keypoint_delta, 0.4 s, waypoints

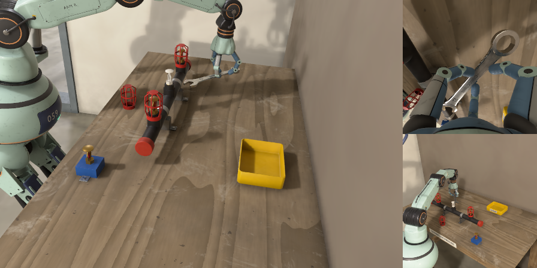R 105 560 1286, -5 100 6, 64 8 -76, 40, tips 0 2 136, 27 31 133, -28 30 133. Base. Camera 1471, 4 55 83, 100 -7 0

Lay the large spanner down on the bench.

R485555520487501480504500513t500520478i499483499m501484498 B500500500
